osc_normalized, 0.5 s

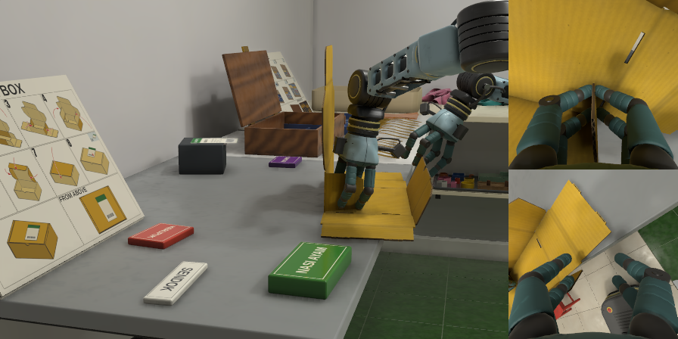R 465 -247 840, 53 19 -83, -44 -77 -46, 58, tips 18 -37 131, 19 37 131, -19 37 131, -19 -37 131. L 575 93 818, 15 6 -99, -45 89 -1, 0, tips 18 7 127, 19 -6 127, -19 -3 126, -19 10 127. Base. Camera 372 1392 1139, 28 -94 -19, -96 -29 -1

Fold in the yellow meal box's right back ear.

[-0.211, -0.063, -0.224, -0.204, -0.341, 0.429, -0.04, 0.000, 0.000, 0.000, 0.000, 0.000, 0.000, 0.000, 0.000, 0.000, 0.000, 0.000, 0.000, 0.000, 0.000, 0.000, 0.000, 0.000, 0.000, 1.00, 0.000, 0.000, 0.000, 0.000, 0.000, 0.000, 0.000, 0.000, 0.000, 0.000, 0.000, 0.000, 0.000, 0.000, 0.000]
